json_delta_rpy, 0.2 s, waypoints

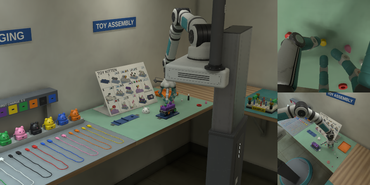R 435 -461 41, -1 0 -100, -79 -61 0, 29, tips 0 -23 147, 113 -37 129, 14 18 147, -13 18 147, -112 -37 129. Base. Camera -467 1634 811, 45 -84 -30, -88 -48 0

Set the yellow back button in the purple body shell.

{"arm": {"position": {"x": 0.0, "y": 0.0, "z": -4.0}, "rotation": {"roll": -0.3, "pitch": -0.2, "yaw": -0.1}, "grip": 0.17, "thumb": {"thumb_x": 0.0, "thumb_y": 0.4, "thumb_z": 0.2}, "index": {"index_x": -0.5, "index_y": 0.2, "index_z": 0.8}, "middle": {"middle_x": -0.2, "middle_y": -0.3, "middle_z": 0.0}, "ring": {"ring_x": 0.9, "ring_y": -1.4, "ring_z": 0.0}, "little": {"little_x": -0.1, "little_y": -0.1, "little_z": -0.1}}}
